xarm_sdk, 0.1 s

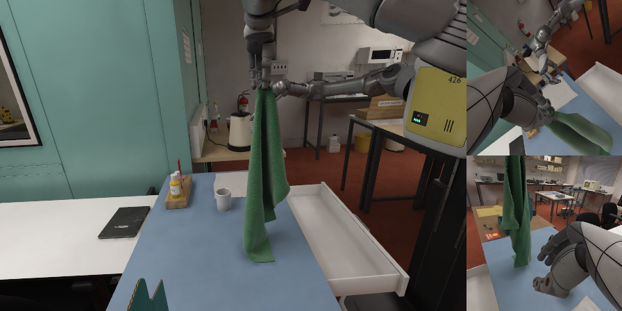R 605 -221 1101, -21 48 -85, 78 61 15, 29, tips 15 28 134, 25 73 135, 7 74 135, -11 74 131. L 678 44 1327, 0 0 -100, 12 99 0, 0, tips 17 -42 135, 25 -54 135, 6 -54 136, -11 -51 132. Base. Camera 806 680 1381, -6 -93 -36, -100 8 -4
right.set_servo_cartesian([605.1, -221.2, 1101.2, 170.0, -29.9, 133.2])
right.set_gripper_position(242)
right.move_thumb(14.8, 27.7, 133.8)
right.move_index(25.2, 73.2, 135.3)
right.move_middle(6.5, 73.6, 135.5)
right.move_ring(-11.1, 74.0, 131.3)
left.set_servo_cartesian([677.8, 43.7, 1326.6, -179.7, -0.1, 173.3])
left.set_gripper_position(0)
left.move_thumb(17.1, -42.4, 134.9)
left.move_index(24.8, -53.5, 135.5)
left.move_middle(6.1, -53.6, 136.3)
left.move_ring(-11.0, -51.5, 131.8)
base.move(0.0, 0.0, 0.0)

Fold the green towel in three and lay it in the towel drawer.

right.set_servo_cartesian([613.2, -196.8, 1101.8, 171.5, -34.0, 133.4])
right.set_gripper_position(200)
right.move_thumb(14.8, 31.7, 133.8)
right.move_index(25.2, 71.2, 135.4)
right.move_middle(6.5, 71.6, 135.5)
right.move_ring(-11.1, 72.0, 131.3)
left.set_servo_cartesian([677.3, 43.4, 1327.0, -179.7, -0.1, 173.3])
left.move_thumb(21.5, -78.3, 116.8)
left.move_index(19.8, -33.7, 125.5)
left.move_middle(5.4, -40.8, 129.1)
left.move_ring(-11.0, -52.3, 131.7)
base.move(-0.1, 0.1, 0.0)
